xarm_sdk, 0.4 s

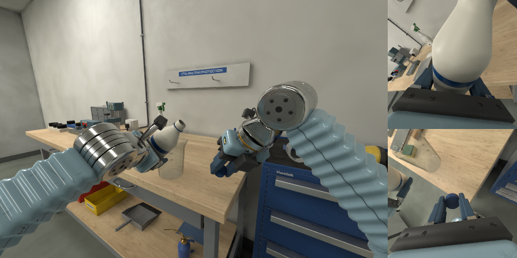R 394 169 1023, 28 56 -78, 63 -72 -29, 32. L 365 377 1041, 85 40 -36, 3 -70 -71, 72. Camera 52 49 1209, 84 50 -21, 51 -86 0
right.set_servo_cartesian([394.5, 169.2, 1023.2, -159.2, -33.7, 29.4])
right.set_gripper_position(293)
left.set_servo_cartesian([365.2, 377.4, 1041.5, -116.7, -37.4, -48.0])
left.set_gripper_position(655)

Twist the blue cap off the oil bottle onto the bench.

right.set_servo_cartesian([440.1, 198.9, 954.9, -169.0, -31.5, 30.0])
right.set_gripper_position(0)
left.set_servo_cartesian([381.3, 477.3, 1061.0, -121.5, -33.4, -28.5])
left.set_gripper_position(566)
